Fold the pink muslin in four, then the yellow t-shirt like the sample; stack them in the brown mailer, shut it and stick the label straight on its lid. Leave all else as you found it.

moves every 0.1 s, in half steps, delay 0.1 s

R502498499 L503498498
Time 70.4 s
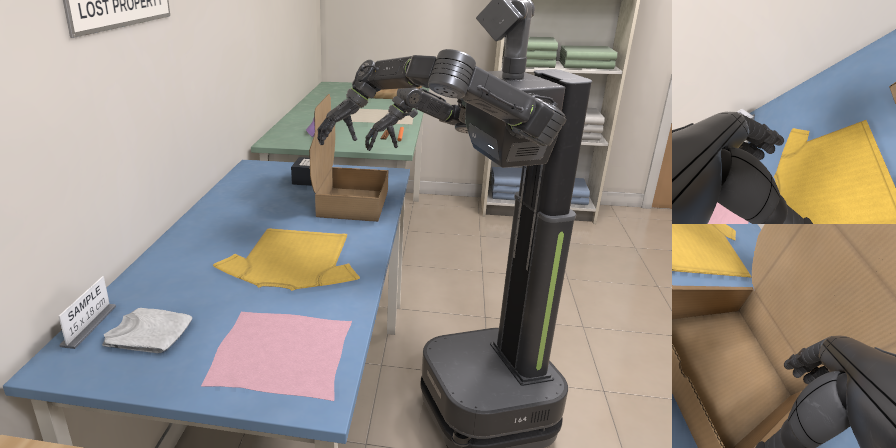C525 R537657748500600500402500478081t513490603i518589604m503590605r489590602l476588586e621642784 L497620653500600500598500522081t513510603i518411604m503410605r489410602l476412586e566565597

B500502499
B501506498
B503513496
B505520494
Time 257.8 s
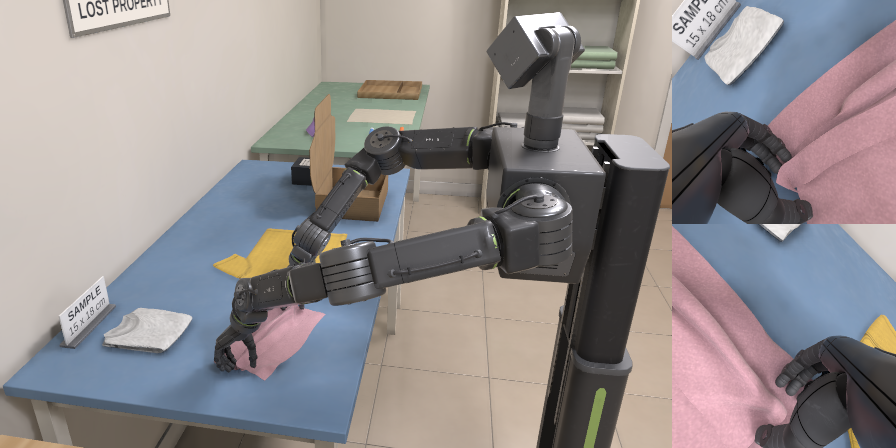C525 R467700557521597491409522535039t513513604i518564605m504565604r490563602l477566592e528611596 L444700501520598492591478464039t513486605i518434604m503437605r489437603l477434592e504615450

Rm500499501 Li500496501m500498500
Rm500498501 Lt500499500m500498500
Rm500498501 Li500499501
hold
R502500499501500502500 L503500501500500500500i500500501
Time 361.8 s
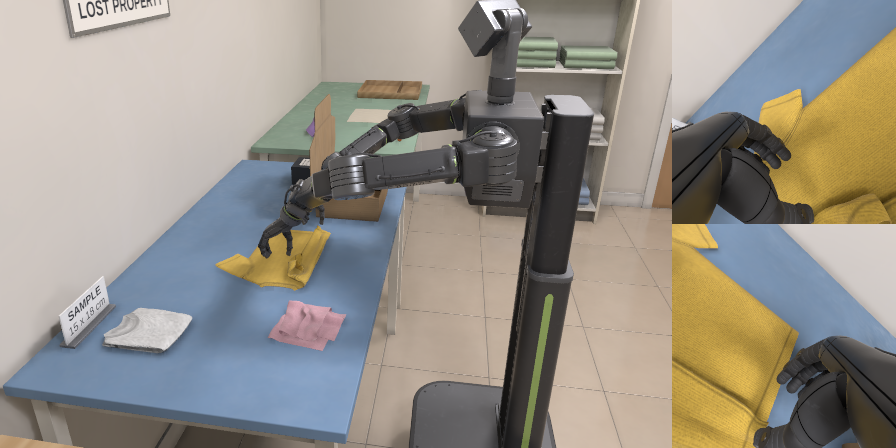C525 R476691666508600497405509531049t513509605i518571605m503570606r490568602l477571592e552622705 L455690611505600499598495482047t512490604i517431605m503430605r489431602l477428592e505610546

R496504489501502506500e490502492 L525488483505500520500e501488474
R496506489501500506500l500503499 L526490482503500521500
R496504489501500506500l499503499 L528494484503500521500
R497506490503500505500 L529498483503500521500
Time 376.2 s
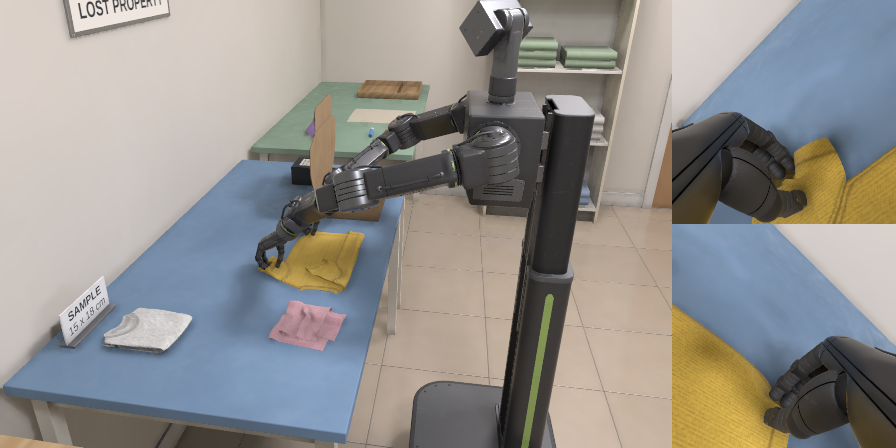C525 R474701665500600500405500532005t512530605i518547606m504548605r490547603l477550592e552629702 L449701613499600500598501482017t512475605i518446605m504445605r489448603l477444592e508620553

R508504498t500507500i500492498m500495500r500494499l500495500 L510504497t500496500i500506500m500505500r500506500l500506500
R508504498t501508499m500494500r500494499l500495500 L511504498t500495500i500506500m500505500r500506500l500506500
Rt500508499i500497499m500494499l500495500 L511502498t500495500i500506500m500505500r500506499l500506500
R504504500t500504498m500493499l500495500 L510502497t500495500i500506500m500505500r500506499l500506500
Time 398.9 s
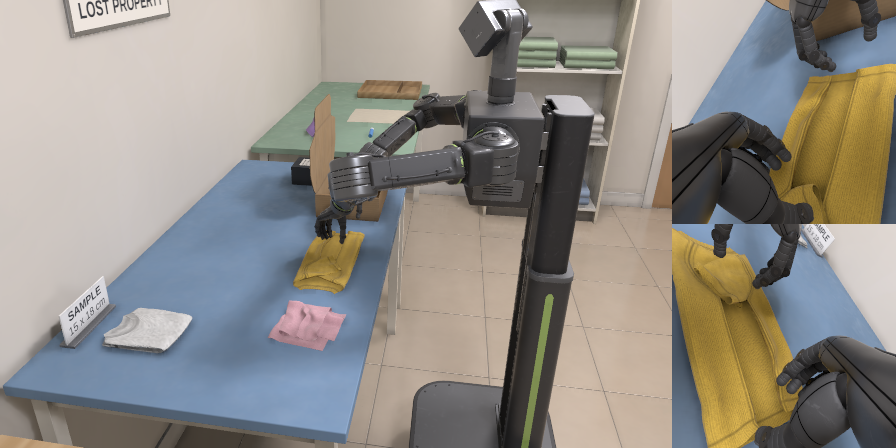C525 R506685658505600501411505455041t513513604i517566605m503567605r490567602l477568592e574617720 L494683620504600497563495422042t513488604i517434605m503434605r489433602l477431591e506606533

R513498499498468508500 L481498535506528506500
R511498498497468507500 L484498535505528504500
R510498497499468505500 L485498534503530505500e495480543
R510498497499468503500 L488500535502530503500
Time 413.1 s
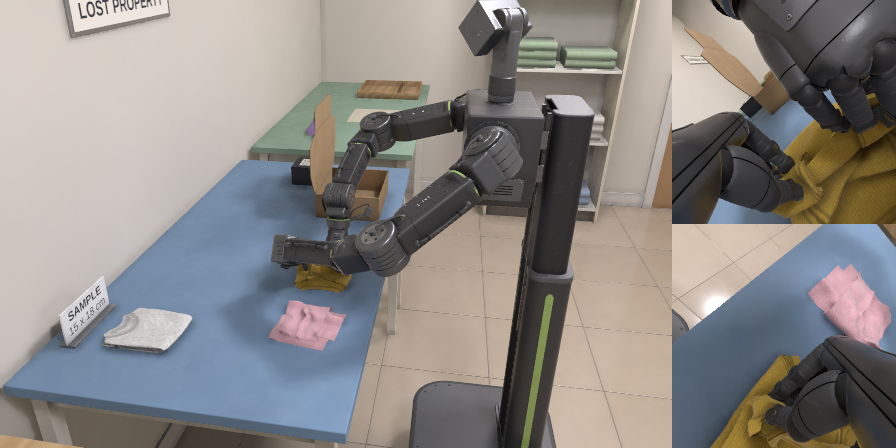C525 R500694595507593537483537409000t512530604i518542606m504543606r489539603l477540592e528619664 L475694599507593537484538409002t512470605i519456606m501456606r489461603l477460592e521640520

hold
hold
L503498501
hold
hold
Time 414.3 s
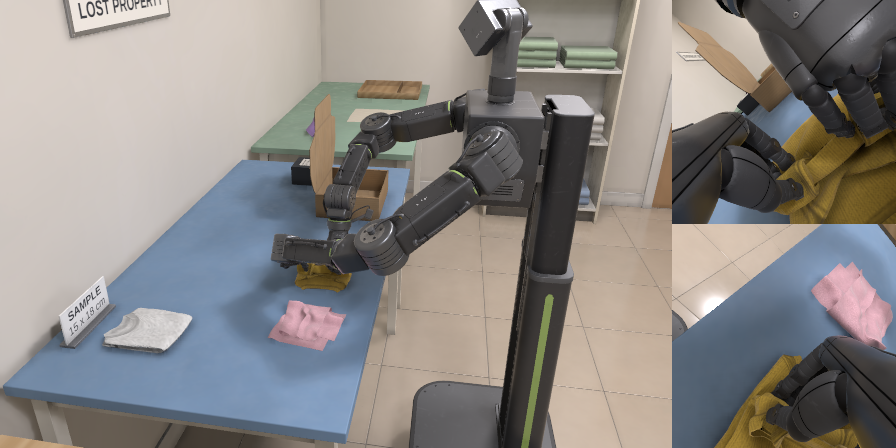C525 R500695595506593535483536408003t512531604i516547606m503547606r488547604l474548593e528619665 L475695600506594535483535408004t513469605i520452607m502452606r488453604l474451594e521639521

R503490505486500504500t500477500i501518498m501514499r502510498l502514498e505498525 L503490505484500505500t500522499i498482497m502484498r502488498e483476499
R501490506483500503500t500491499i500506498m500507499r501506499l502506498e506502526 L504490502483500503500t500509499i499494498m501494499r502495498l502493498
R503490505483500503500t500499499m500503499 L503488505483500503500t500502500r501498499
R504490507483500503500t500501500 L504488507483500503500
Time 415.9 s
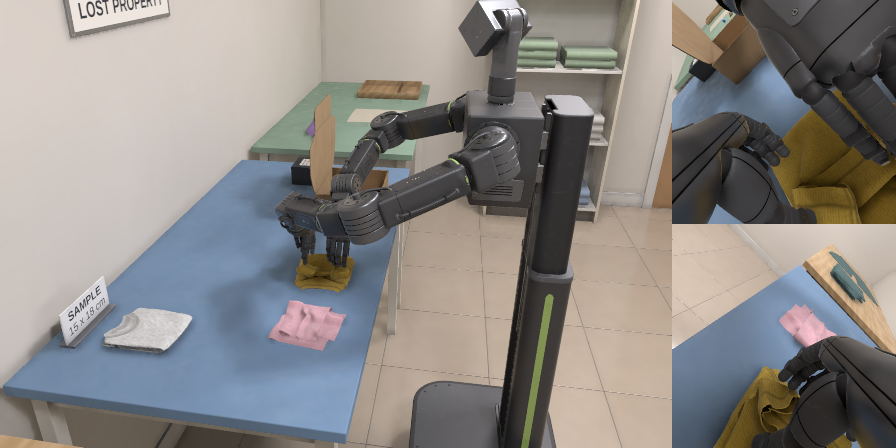C525 R501689600499600496482496402051t513507604i518571605m504571605r489571603l477574591e538624687 L475689604499600495482495402051t513492604i518429605m503429605r489429602l477426592e511624526

R504496507491500501500 L504494507492500502500
hold
hold
hold
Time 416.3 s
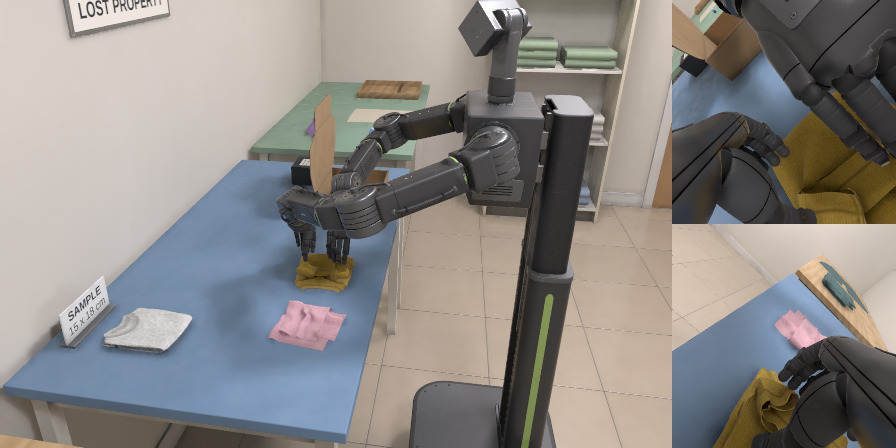C525 R501688601498600490482490402051t513507604i518571605m504571605r489571603l477574591e540625689 L476688605498599490482490402051t513492604i518429605m503429605r489429602l477426592e510623528

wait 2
R504498500 L501498502
L502498503
hold
R503500501
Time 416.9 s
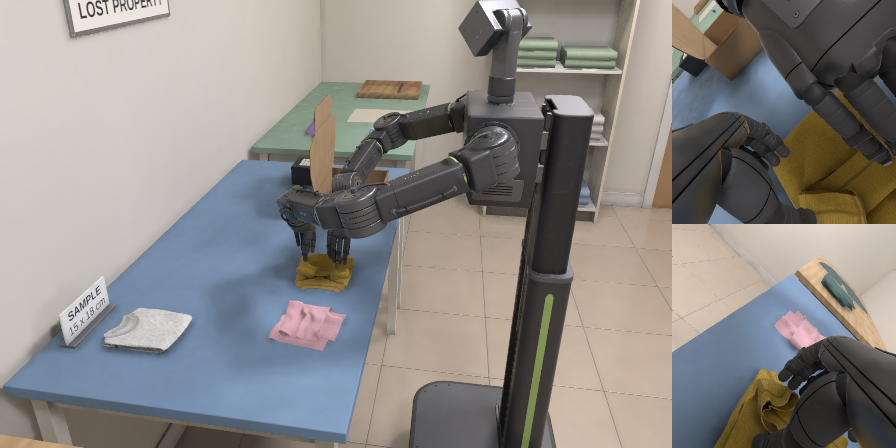C525 R501688601498600490482490402051t513507604i518571605m504571605r489571603l477574591e540625689 L476688606498599490482490402051t513492604i518429605m503429605r489429602l477426592e510623529

hold
hold
R501498502497500502500t500495500i500505500m500505500r500506500l500502500 L504500500497500499500t500505500i500495500m500495500r500495500l500498500
R501498502494500501500l500503500 L504500500493500500500
R499500503489500502500l500502500 L504500500489500502500r500496500l500498500
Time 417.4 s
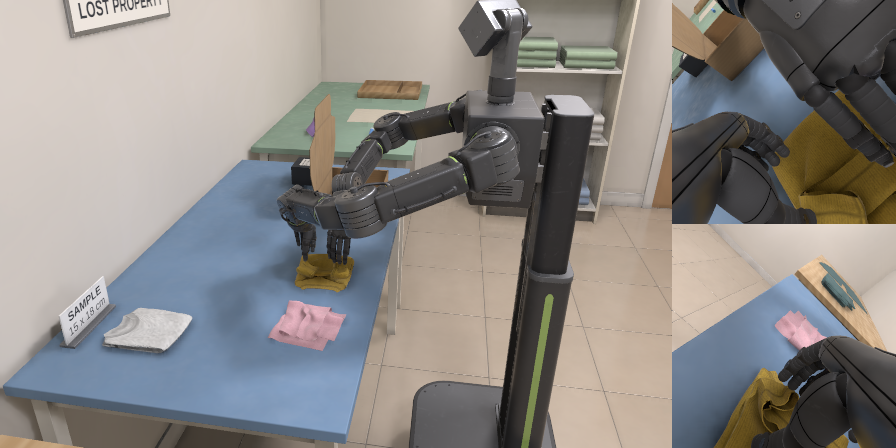C525 R501688601498599490482490402054t512506605i518572605m504572605r489573603l477574591e540625690 L476688606498599489482489402053t513493604i518427605m503428605r489427602l477425592e510623529

R498502501488500503500l500502499 L504498500488500503500t500502500l500498499e490482518
R497502502485500502500 L505500501486500504500r500499500l500498499
R497500502483500503500 L505500501483500503500
R497502502483500503500 L505502501483500503500
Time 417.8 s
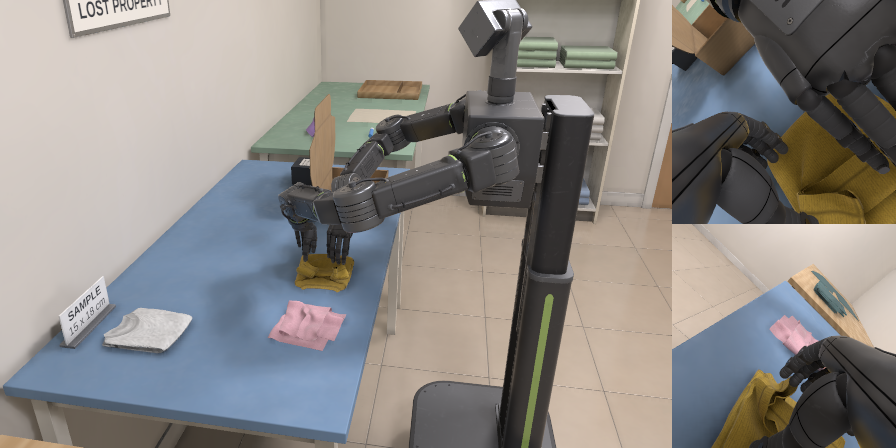C525 R500689601497598483482482403061t512502605i518576605m504576605r489577603l477576591e542628691 L476688606497598482482482403061t513498604i518424605m503424605r489424602l477425592e509620531

R498502501481500504500 L504500500481500504500
R498504501481500504500 L504502500483500503500
R498506501483500503500 L504502500483500503500
R500506500483500503500 L503506498483500503500
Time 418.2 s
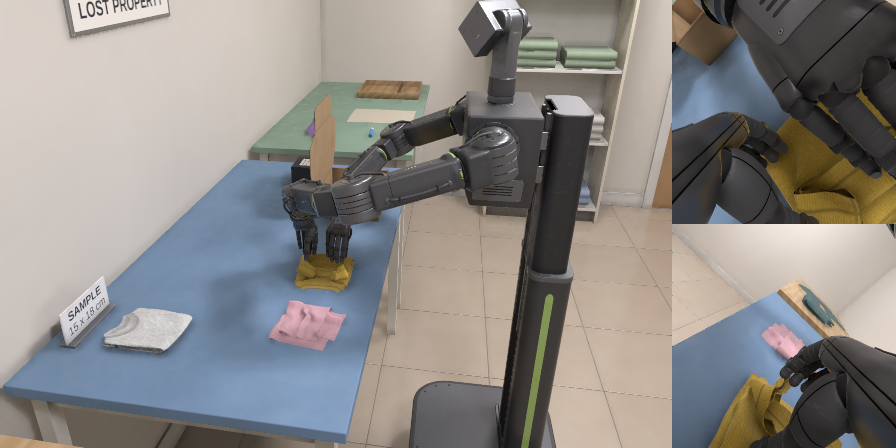C525 R500689601495596472483472406061t512502605i518576605m504576605r489577603l478575592e546633693 L477689605495596472482472406062t513498604i518424605m503424605r489423602l478425592e508618535

R499506498483500503500 L503506498483500503500
R501508495486500504500 L503508493485500502500
R501510490488500503500 L501508490488500503500
R500512484e501516486 L499510482
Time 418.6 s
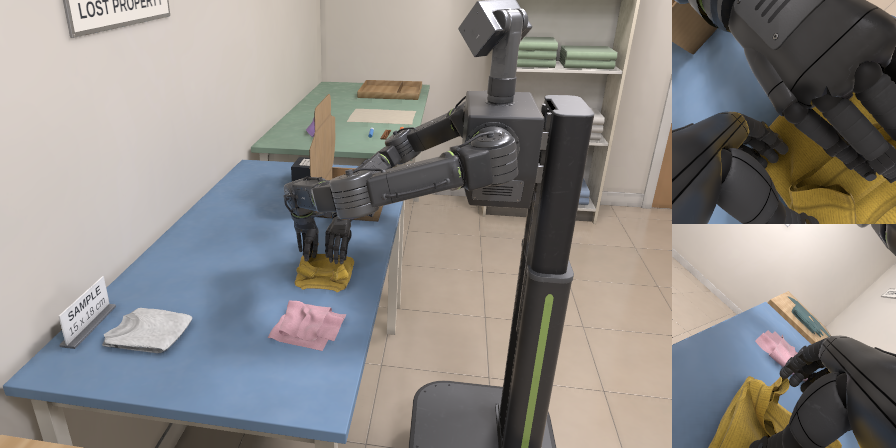C525 R499690601493593463483462409061t512502605i518576605m504576605r489577603l478575592e550639693 L477690605494593463483462409062t513498604i518424605m503424605r489423602l478425592e507617539

R499510479 L498510480
R500508484 L499508482
hold
hold
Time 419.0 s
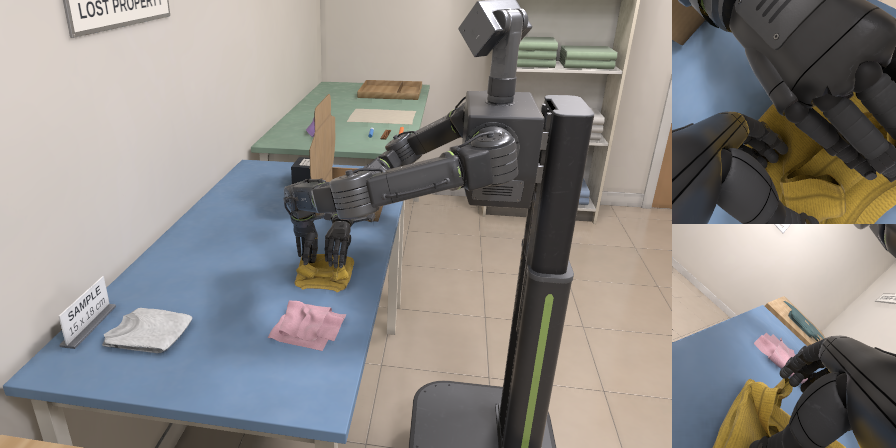C525 R499692598493591460484459410061t512502605i518576605m504576605r489577603l478575592e550642690 L476692602493591460483459410062t513498604i518424605m503424605r489423602l478425592e507617538

R502498499 L503498501
hold
hold
hold
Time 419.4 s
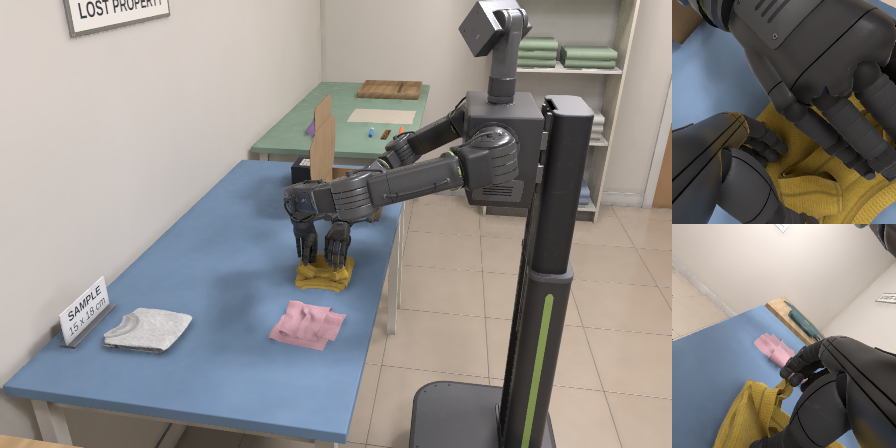C525 R498692597493591460484459410061t512502605i518576605m504576605r489577603l478575592e550642690 L476692602493591460483459410062t513498604i518424605m503424605r489423602l478425592e507617538

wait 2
R502498496 L502498496
R500496493 L500496493
R499496487 L500496488
R499496482 L500494484
R499496479501500502500 L498494478
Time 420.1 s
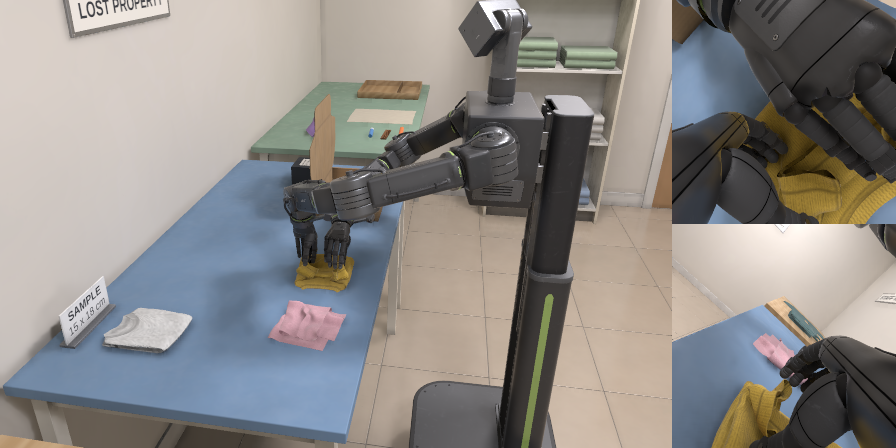C525 R498692596493591460484459410061t512502605i518576605m504576605r489577603l478575592e549642689 L476692601493591460483459410062t513498604i518424605m503424605r489423602l478425592e507617537

R497494476 L497494476500498500500
R498494473 L498496473
R497496472 L496496470
R496496470 L496496470
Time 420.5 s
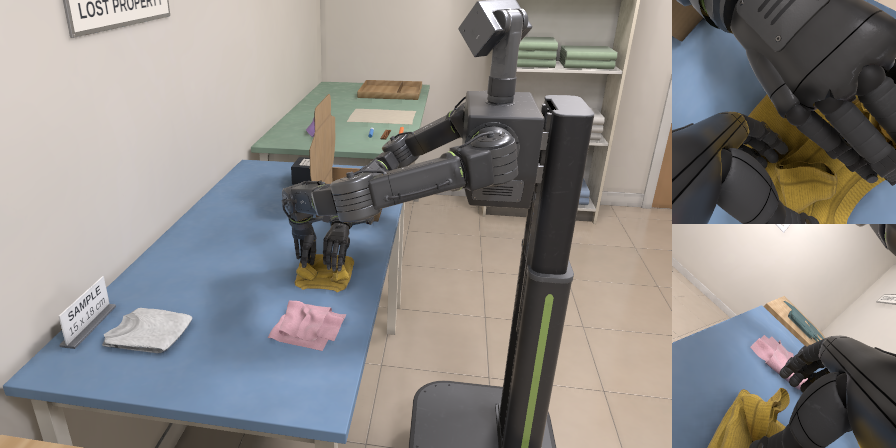C525 R498691592492591460484459410061t512502605i518576605m504576605r489577603l478575592e547641687 L475691597493591460484459410062t513498604i518424605m503424605r489423602l478425592e508617534

R498496469 L496496470
R498496469 L496496470
R499494470 L497496472
R497494472 L498496469
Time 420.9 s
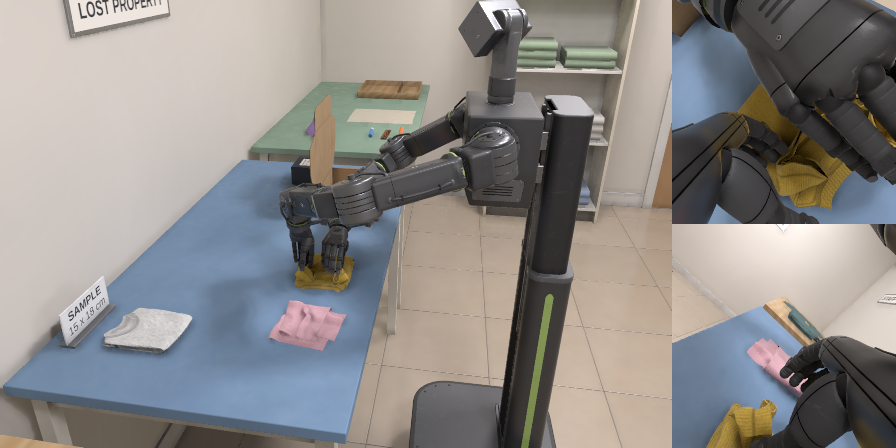C525 R497691587492591460484459410061t512502605i518576605m504576605r489577603l478575592e545641683 L474691591493591460484459410062t513498604i518424605m503424605r489423602l478425592e508616529

R496494470 L499496470e503492482
R496498470 L498498469
R496498470 L497498472
R497500472 L496500470
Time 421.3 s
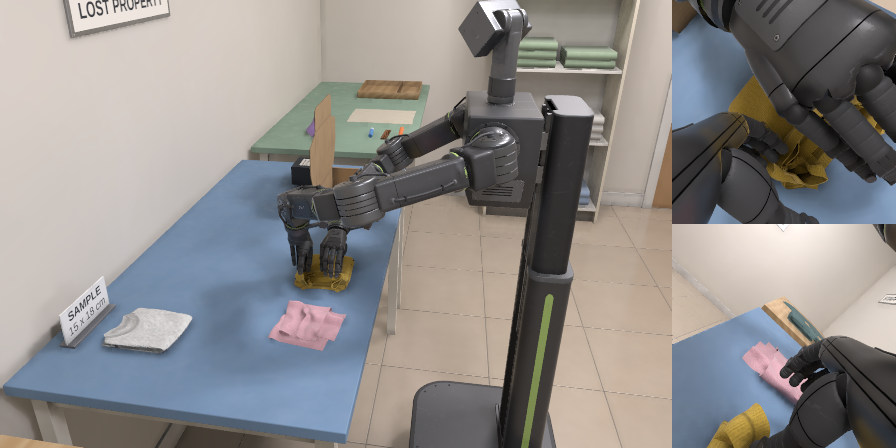C525 R496691582493591460484459410061t512502605i518576605m504576605r489577603l478575592e542641679 L473690586493591460484459410062t513498604i518424605m503424605r489423602l478425592e509615525

R499500470e486496473 L496500470
R497500472 L497500472
R499500470 L497500472
R497500472 L497500472
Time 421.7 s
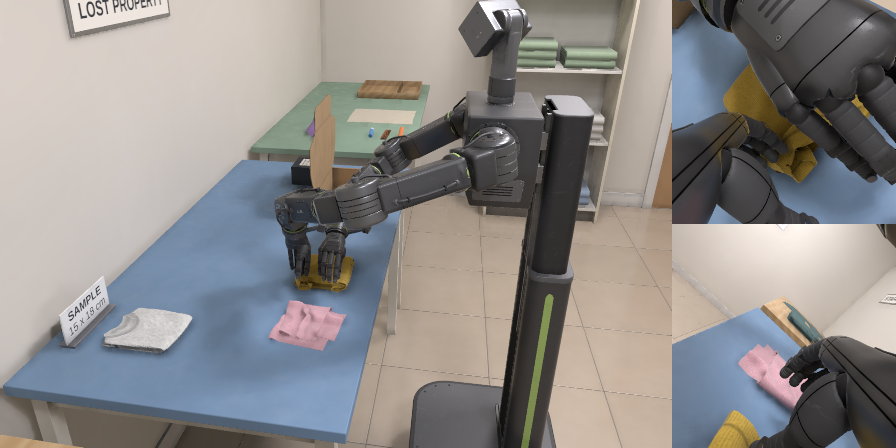C525 R495691576493591460484459410061t512502605i518576605m504576605r489577603l478575592e540641674 L472691581493591460484459410062t513498604i518424605m503424605r489423602l478425592e510615522

R497498472 L497498472
R497496472 L497496472
R498494473 L498494473
R498494478 L497494476
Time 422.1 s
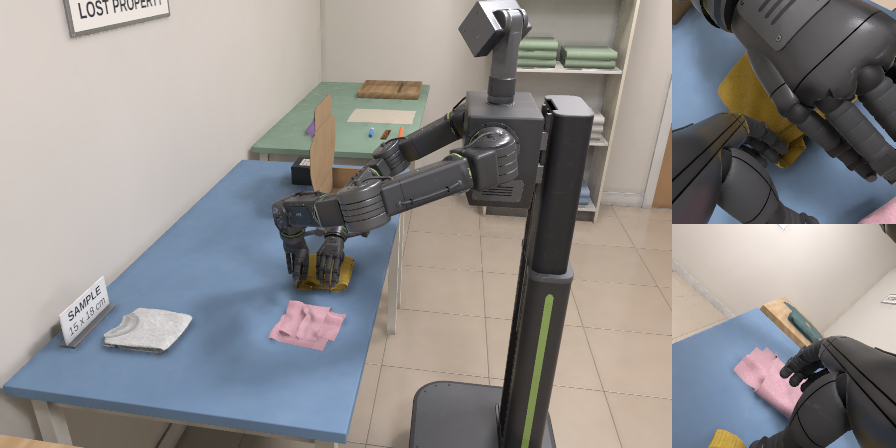C525 R494691571493591460484459410061t512502605i518576605m504576605r489577603l478575592e538641669 L471691575493591460484459410062t513498604i518424605m503424605r489423602l478425592e511615518

R498494480 L498494480
R500494484 L499496487
R500494488 L501496490
R501496495
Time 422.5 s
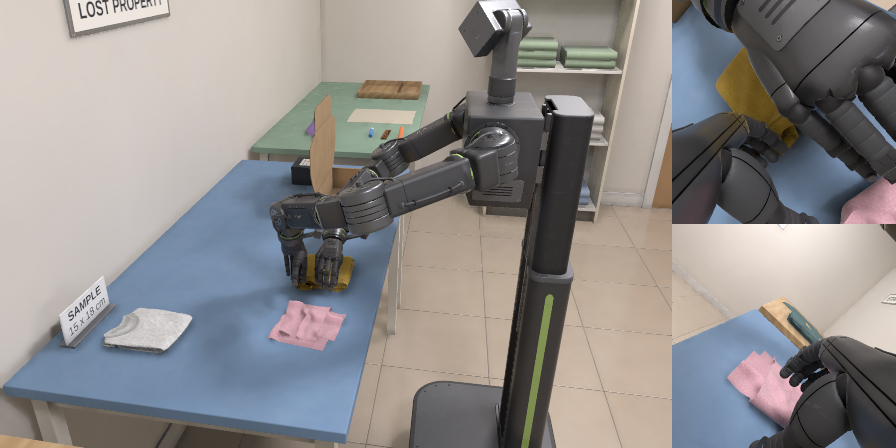C525 R493690567493591460484459410061t512502605i518576605m504576605r489577603l478575592e537641666 L470690572493591460484459410062t513498604i518424605m503424605r489423602l478425592e512615516

hold
L502498499
hold
hold
hold
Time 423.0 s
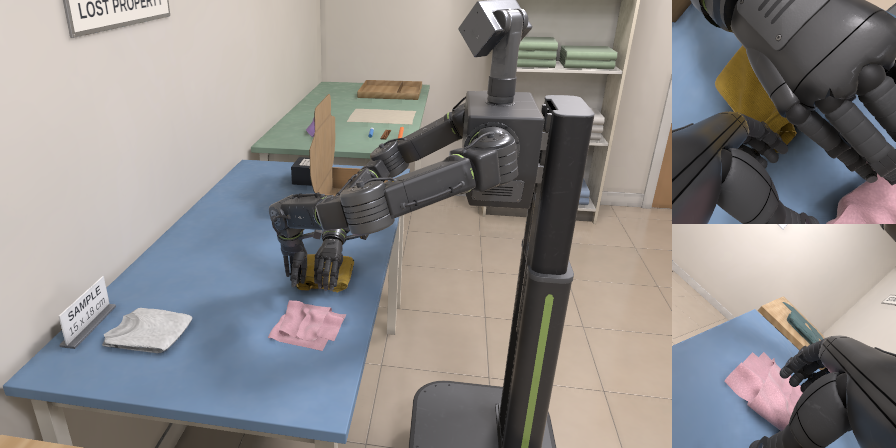C525 R493690566492591460484459410061t512502605i518576605m504576605r489577603l478575592e537640665 L470690570493591460484459410062t513498604i518424605m503424605r489423602l478425592e513615515

hold
hold
R502498503
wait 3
R504494502502502499500t500503500i500496500m500497500r500498500l499499500 L502492496501498502500t500497500i500505500m500503500r500503500l499502500
R505488504504502500500t500504500m500499500r500496500 L500486493503494501500t500495500i500507500m500505500r500505500l499504500
R506484506506500499500t501515500i500491500m500496500 L499478487504490500500t500495500i500507500m500505500r500505500l499503500
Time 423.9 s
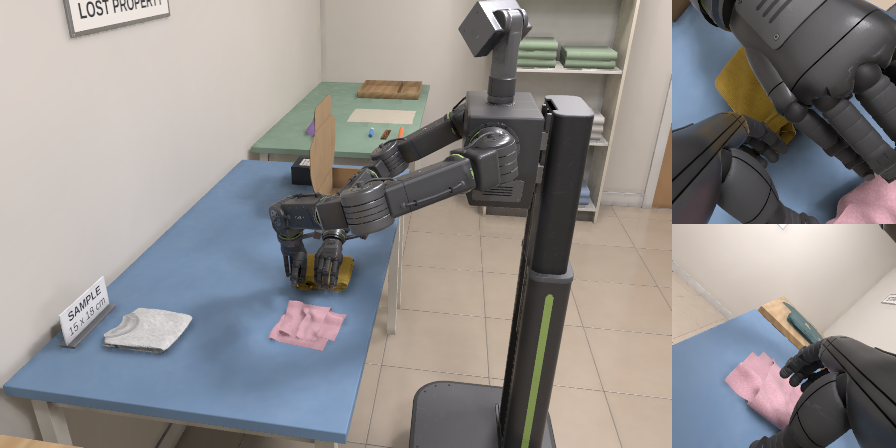C525 R493690567492591460484460410060t512503604i518575605m504575605r489577603l478574592e537640665 L470690570493591460484459410060t513497604i518425605m503424605r489424602l478426592e513614515

R508480505508500498500t500501500i500498500m500499500 L499474482506486499500t500495500m500505500r500505500l499500499
R508478505510500497500t500499500i500501500m500498500l500501500 L498470478507482500500t500495500m500504500r500504500l499498498
R507476508512500497500 L496470474507480500500t500492500i500504500m500502500r500503500l499499498
R507478508512500497500e479454501 L497472472507476500500t500499500i500501500m500501500l500496498e515484470
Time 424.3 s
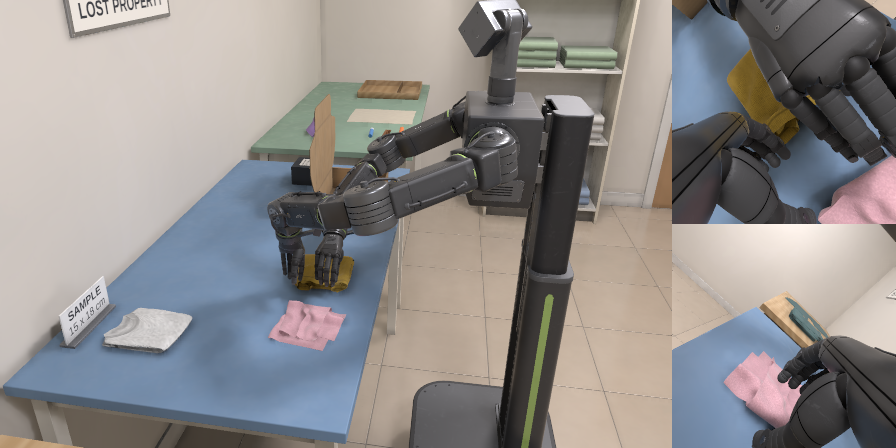C525 R493687567493593465482464408051t513508605i518570605m504573605r489573603l477571593e534635667 L470686567496593463491462408047t513491604i518432605m503431605r489430602l477431593e515613511

R508482509512500497500t500499500l500502499 L496476470507474500500t499500500m500501500l500499499
R508484509511500498500 L498480469507472500500t500502500
R507486512511500498500 L498484469505470501500l500502500
R507486512511500498500l500501500 L500486469504468502500
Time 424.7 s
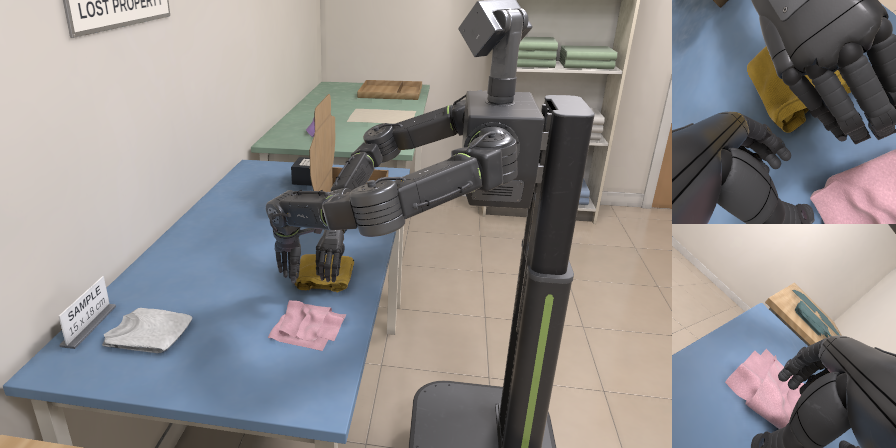C525 R494684569495596472482472406052t513507605i518572605m504572605r489573603l478571593e530626667 L469681561502594467508467406044t513489604i518433605m503432605r489432602l477430591e519610503

R509486511511500498500l500501500 L502488468504468502500
R508488509511500498500 L503488470505468501500
R508490509511498498500l499502499 L503488470505468501500
R506490510511498498500 L506490471504468502500
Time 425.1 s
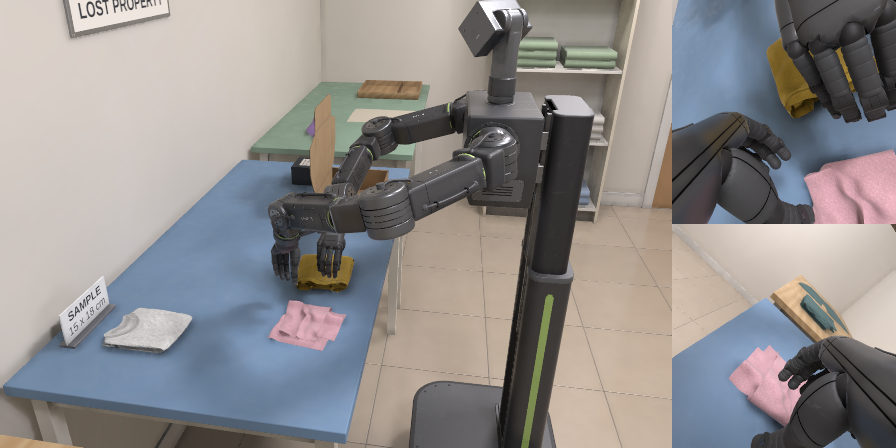C525 R495682571496597478481477404052t513507605i518572605m504572605r489573603l478572593e529622667 L469679556506595470524470408044t513489604i518433605m503432605r489432602l477430591e522609499

R506490510511500498500 L507490473504468502500
R507492508511500498500l500501500 L507492473504468502500
R507492508511500498500l500501500 L507492473505468501500
R507494508511500498500 L506494475505468501500
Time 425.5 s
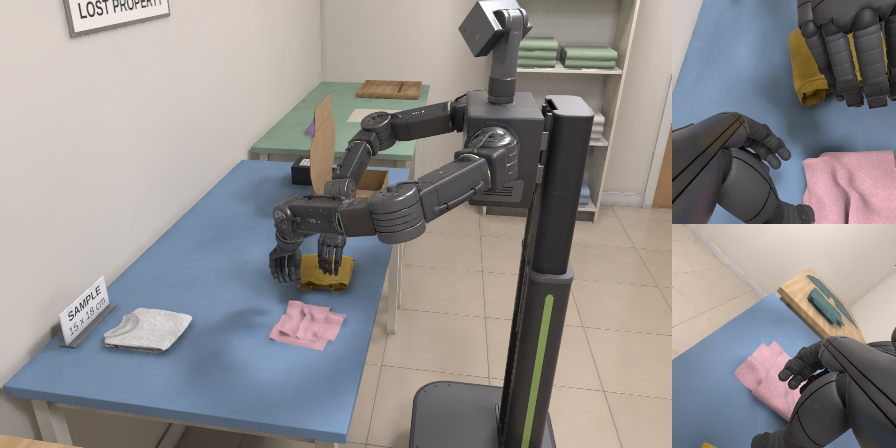C525 R496681573497599484482484403052t513507605i518572605m504572605r489573603l478571593e528619667 L470678551511596475543473414044t513489604i518433605m503432605r489432602l477430591e526608494

R505494509511500498500l500502499 L506496475504468500500
R505494509511500498500 L507498477503468501500e518492483
R505494509511500498500 L507498477503468501500e518488483
R504494507511500498500l500501500 L508498479501468502500e515494486
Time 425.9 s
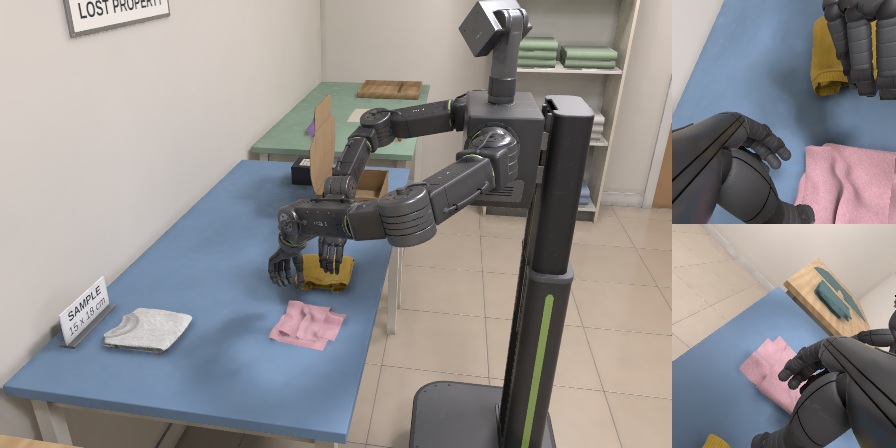C525 R496680574498600491482491402052t513507605i518572605m504572605r489573603l478571593e527616666 L470678547515597480559475423044t513489604i518433605m503432605r489432602l477430591e530608490

R506494506511500498500l499501500 L508498479501468502500e517498485
R506494506511500498500 L508498479501468502500
R504496507511500498500l499502499 L510500478501468502500
R504496507509500499500 L510500478501468502500
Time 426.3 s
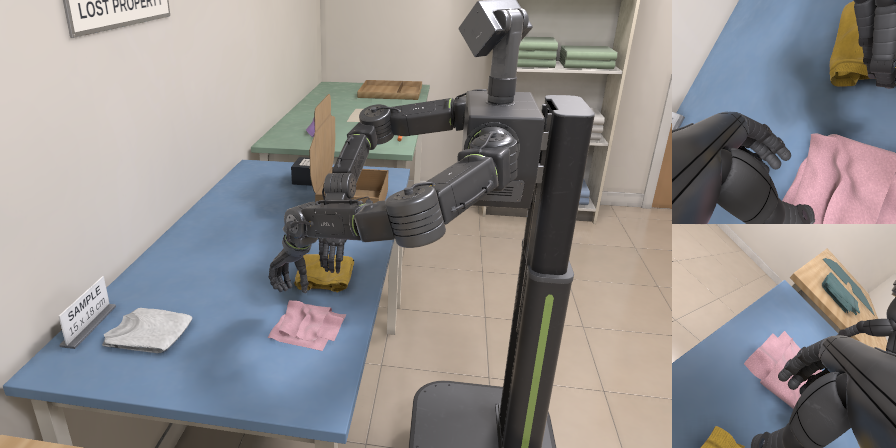C525 R497679575499600497482497402052t513507605i518572605m504572605r489573603l477571593e527613665 L472678543517597484573477436044t513489604i518433605m503432605r489432602l477430591e533607487

R504496507509500499500 L511502479499468503500
R506496506511500498500l500501500 L509502480499468503500
R506496506510500497500 L510502482501470502500
R503496505510500497500 L510502482501470502500
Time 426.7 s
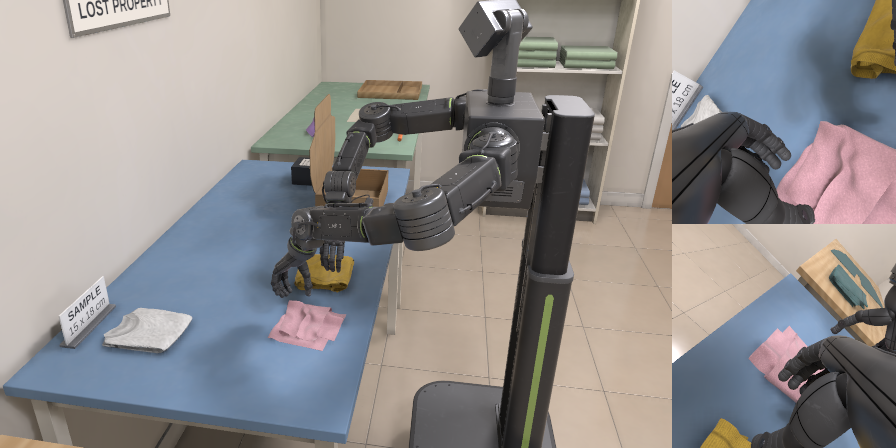C525 R497679576500600503482503402052t513507605i518572605m504572605r489573603l478570593e526611664 L473678539519597488585478452044t513489604i518433605m503432605r489432602l477430591e537607484

R503496505509500499500l500502499e495488484 L511502484501470502500
R503498505509500499500l500502499 L511502484500472500500
R505498504509500499500 L511504487500474500500
Rl500501500 L510504489500478500500
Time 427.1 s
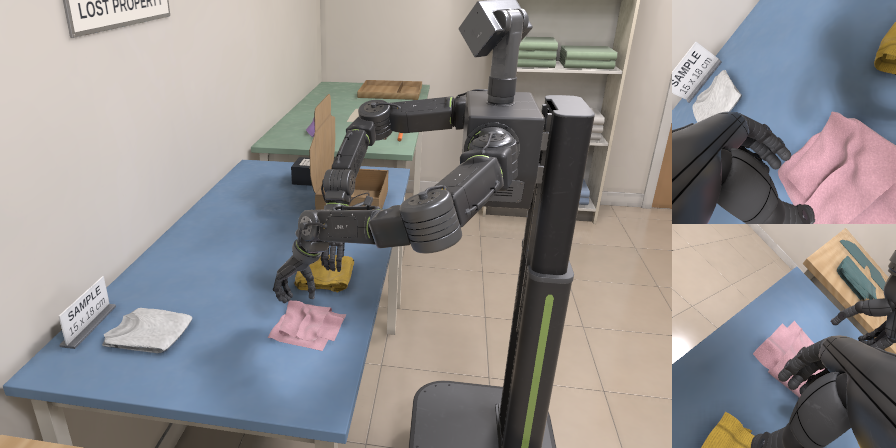C525 R497679577502600509482509402052t513507605i518572605m504572605r489573603l478570593e525609662 L474679536520598493592479468044t513489604i518433605m503432605r489432602l477430591e539607482

R502498503506500499500 L509504492501482502500
R502498503 L509502495501486502500
R502498503504500500500l499502499 L507500496498490501500
L505500497498494501500
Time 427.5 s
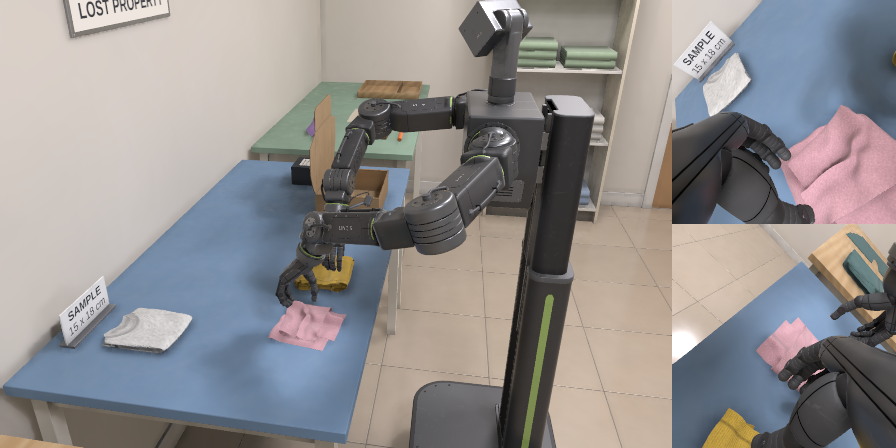C525 R497679578503599513482513403052t513507605i518572605m504572605r489573603l478571593e525608660 L476680534520598496596479479044t513489604i518433605m503432605r489432602l477430591e541607481

L503500501500496500500
Rl500501500 L503500501
Rl500501500
hold
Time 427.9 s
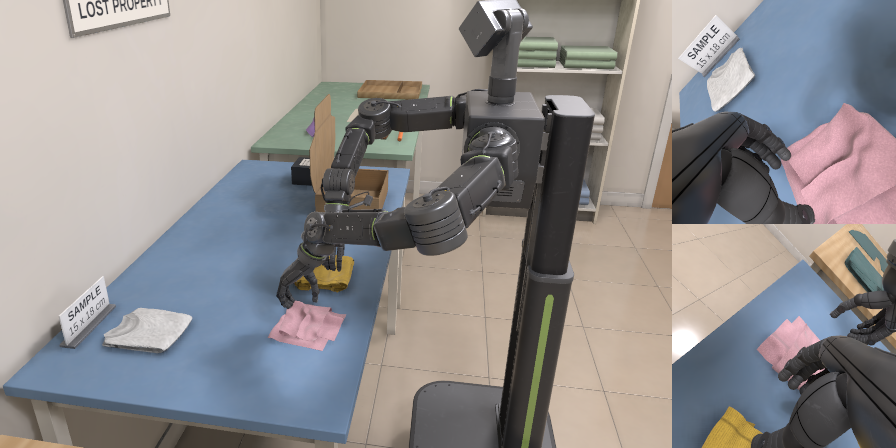C525 R497678578502599514482514403052t513507605i518572605m504572605r489573603l478570593e525607660 L476680534520598496596479482044t513489604i518433605m503432605r489432602l477430591e541607481

Rl500502499
L500508504500500504500
L499520505501500509500
Rl500501500 L496534509501500513500
Rl500501500 L496542509503500517500
